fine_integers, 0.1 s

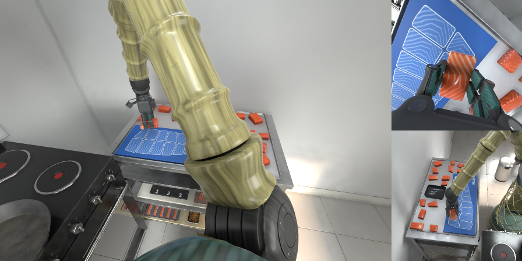R 665 -543 93, 1 -1 -100, 63 -77 1, 54. Base. Head -59 40. Camera 93 -74 625, 39 -65 -65, -86 -51 0
66548,-54322,9263,29509,10524,69,5381,0,0,0,-10320,7051

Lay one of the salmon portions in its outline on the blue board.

65101,-51410,9255,27072,15869,96,5133,-3,0,-4,-10313,7051
